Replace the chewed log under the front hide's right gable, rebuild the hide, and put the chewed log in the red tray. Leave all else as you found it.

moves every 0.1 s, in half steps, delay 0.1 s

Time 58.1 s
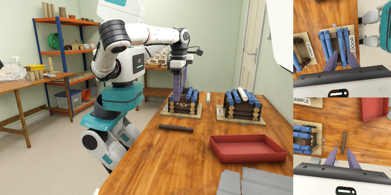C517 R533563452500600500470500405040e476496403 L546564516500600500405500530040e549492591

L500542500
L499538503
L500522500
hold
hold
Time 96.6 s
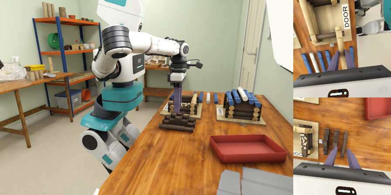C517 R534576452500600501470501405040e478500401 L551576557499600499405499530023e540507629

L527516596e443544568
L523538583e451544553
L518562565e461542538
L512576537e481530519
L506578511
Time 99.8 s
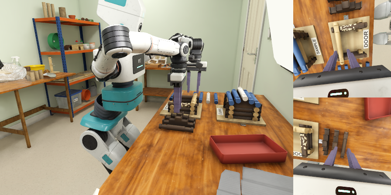C517 R534576452500600500470500405040e478500401 L565573514499600500405499530040e554501590

L505498479
hold
L500500500
hold
L500502500
L500516500
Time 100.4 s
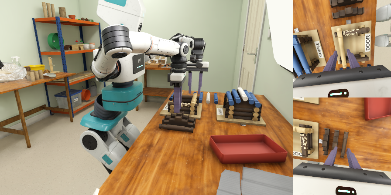C517 R534576452500600501470501405040e478500401 L566573510500600500405500530040e554502584

L500532500
L500540500
L500540500500500500479e504512498
L501530502
L500518500
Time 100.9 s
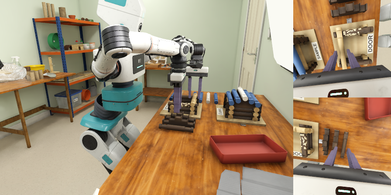C517 R534576452500600501470501405040e478500401 L566581510500600500405500530040e555505584

L500510500
hold
hold
L500508500500500500494
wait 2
L500482500
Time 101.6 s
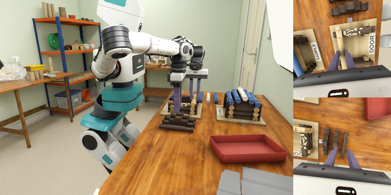C517 R534576452500600501470501405040e478500401 L566583510500600500405500530023e556506584

R502500504 L499458507
R507498523 L502446535
R515498546 L503454566e487478563
R523500571 L505478592e483488585
R529500591 L504498604e482504595
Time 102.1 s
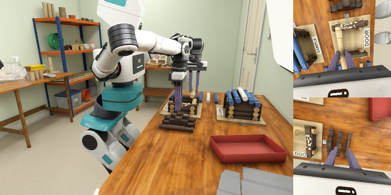C517 R536576459500600500470500405040e482498404 L567573520500600499405501530023e554502592

R530500602 L504506608e476514598
R530500602 L505508610e468516595
R531498599 L505508610
R530498593 L506508607
R522500574e539492563 L504510608
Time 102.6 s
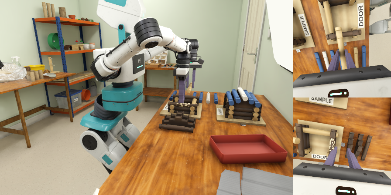C517 R545576486500600500470500405040e502494423 L568574550500600499405501530023e546506620

R515500551e525494544 L505516605
R508500525 L504538595
L503560575
R501500497500502500500 L501578542
L502582512
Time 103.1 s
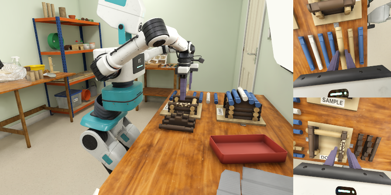C517 R548576496500600500470500405040e508493433 L569585575500600499405500530023e532516640

L501564502e505514497
L500538500500500500517e504502495
L500516500
L502506499
hold
